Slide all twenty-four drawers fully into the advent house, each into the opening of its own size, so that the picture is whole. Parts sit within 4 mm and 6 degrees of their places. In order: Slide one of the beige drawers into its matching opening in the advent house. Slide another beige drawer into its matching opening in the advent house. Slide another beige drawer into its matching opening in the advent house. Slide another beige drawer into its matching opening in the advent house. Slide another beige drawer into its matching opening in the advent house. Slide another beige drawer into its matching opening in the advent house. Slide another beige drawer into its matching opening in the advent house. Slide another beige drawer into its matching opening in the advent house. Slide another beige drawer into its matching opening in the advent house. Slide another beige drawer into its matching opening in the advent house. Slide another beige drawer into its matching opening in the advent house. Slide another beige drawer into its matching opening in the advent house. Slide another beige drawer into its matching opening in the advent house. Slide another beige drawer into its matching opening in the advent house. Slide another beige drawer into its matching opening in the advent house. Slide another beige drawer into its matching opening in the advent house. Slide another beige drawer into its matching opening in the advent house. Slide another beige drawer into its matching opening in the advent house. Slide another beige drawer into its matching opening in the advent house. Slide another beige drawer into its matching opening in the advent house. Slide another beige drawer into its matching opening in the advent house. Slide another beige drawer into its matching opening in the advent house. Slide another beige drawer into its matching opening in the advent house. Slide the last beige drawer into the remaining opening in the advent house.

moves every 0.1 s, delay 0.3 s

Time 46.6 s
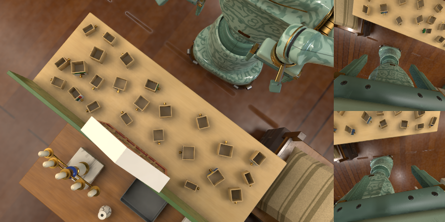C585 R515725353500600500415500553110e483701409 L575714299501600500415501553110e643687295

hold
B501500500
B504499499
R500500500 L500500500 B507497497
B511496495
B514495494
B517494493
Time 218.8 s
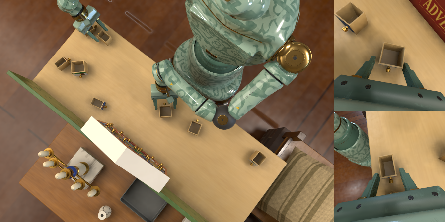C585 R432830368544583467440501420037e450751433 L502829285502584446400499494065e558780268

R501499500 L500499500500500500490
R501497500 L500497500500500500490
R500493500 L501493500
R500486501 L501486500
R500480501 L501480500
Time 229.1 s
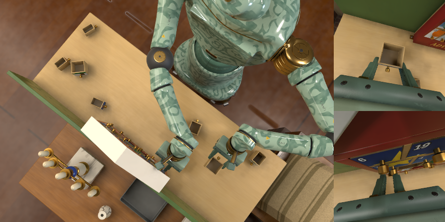C585 R498795222465584458421498562018e499748315 L551799226464583457422498562053e643743245

R485504555501502499500 L500499502
R474505558502503499500
R469505559503503499500
R468505559503503498500 L500499501
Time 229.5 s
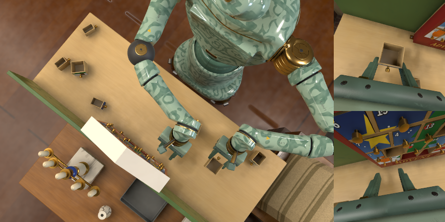C585 R500796238465584458422499562046e483745320 L551799226464583457422498562053e643743245

R467506558503504498500 L498499502
R466506559503505498500 L494498504
R467506558503505498500 L488497506
R467507558503505498500 L482495508
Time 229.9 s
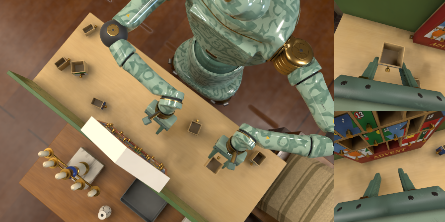C585 R486798264465585461424499565046e461743336 L551799226464583457422498562053e643743245

R466507558503505498500 L475494510
R466507558503505498500 L470493512
R466508558503505498500 L467493514e464489491
R466509559503506498500 L467493514
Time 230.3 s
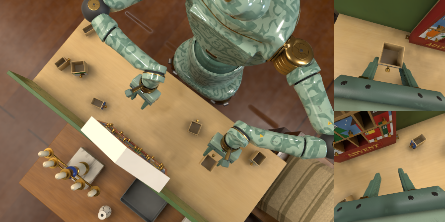C585 R472801289466588466429499570046e445742357 L544798229465583457422498562053e637742243

R466509559503506498500 L466494514
R467508558503505498500 L466495514
R467509558502504497500 L466497514
R467510557502504497500 L466498513
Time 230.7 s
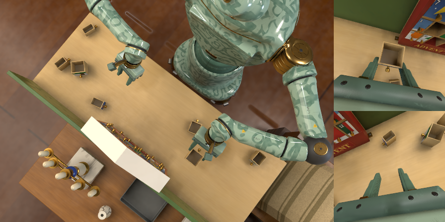C585 R456805318466590472435499576046e437746394 L527795236465583457422499562053e616737238

R467510558502505498500 L466499514
R467510558502505499500 L466500513
R467509557502504499500 L466500509
R468510556502503498500 L468500505
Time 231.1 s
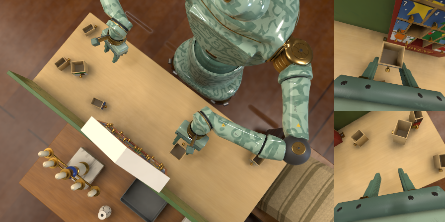C585 R442809343469592477440500580046e445749426 L512794242465583457422499562053e599735239

R469510554501502499500 L475500496
R471510551501502500500e532502532 L483499487
R481512535 L491499487
R491513517 L495499491
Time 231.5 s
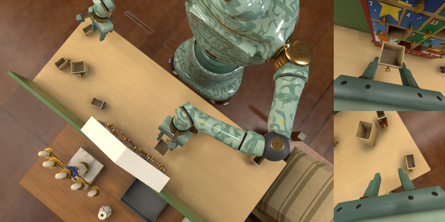C585 R428814368470593480444500583046e461748448 L498795244465583457421499562053e586736242

R496509506
hold
L501499500
hold
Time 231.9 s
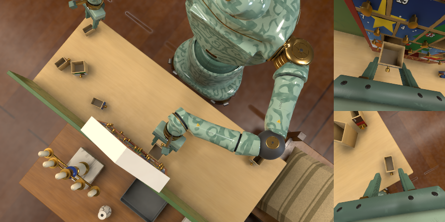C585 R422819378470593481445499583046e467749452 L495795240464583458422498562053e584737243

hold
hold
R500504500500501500500 L498499497
R499510499499502500500 L496499494
R497516498 L495500493
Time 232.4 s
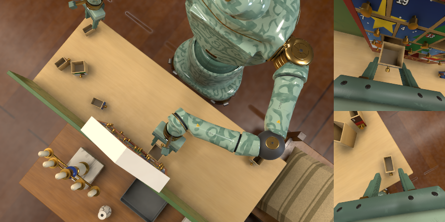C585 R422819378469593481445499583046e467749452 L495795240464583458422498562053e584737243

R497520499500501500500 L494499493
R498521498500501500500 L492499490
R498520499 L491499488
R498516499 L492499489
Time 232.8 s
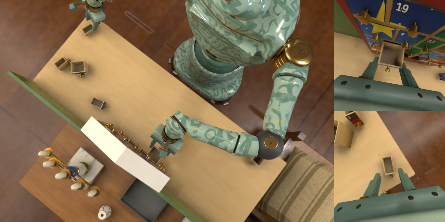C585 R421826378469593481447500585046e464749450 L493795237464583458422498562053e583738243

R499510499 L494500491
R500505500 L496500494
R500502500 L498499497
R501501500
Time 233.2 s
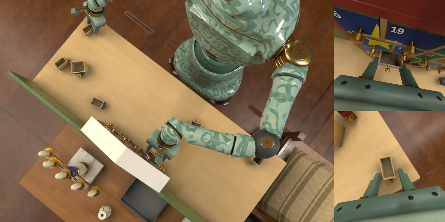C585 R420833377469593481447500585046e461749447 L489795232464583458422498562053e581740244

hold
hold
R500499500500500500460 L501499500500500500510
R500499500500500500460 L500500500500500500507
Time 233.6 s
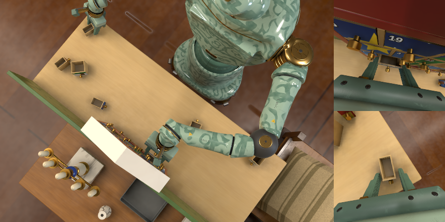C585 R420834377469593481447500585046e460749447 L488795232464583457422498562053e580740244

R500499500500500500471
hold
L501499501
R501497500 L504499505
